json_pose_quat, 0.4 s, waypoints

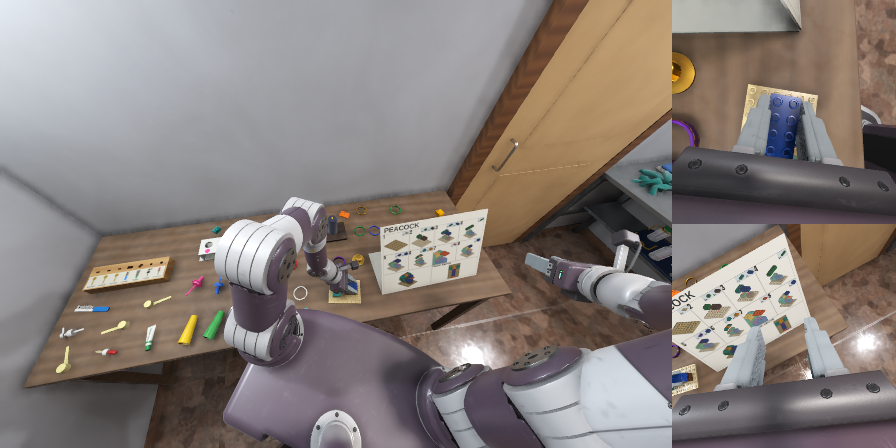R 411 -358 418, 70 13 -70, 18 -98 0, 43. L 336 75 60, 19 -52 -83, -95 -32 -1, 30. Base. Camera 11 24 901, 56 20 -80, 34 -94 0
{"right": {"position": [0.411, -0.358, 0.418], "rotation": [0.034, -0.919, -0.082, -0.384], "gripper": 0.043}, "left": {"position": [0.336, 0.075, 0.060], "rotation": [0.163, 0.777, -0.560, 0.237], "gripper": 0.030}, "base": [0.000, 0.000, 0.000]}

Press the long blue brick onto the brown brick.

{"left": {"position": [0.336, 0.076, 0.055], "rotation": [0.162, 0.777, -0.560, 0.237], "gripper": 0.000}}
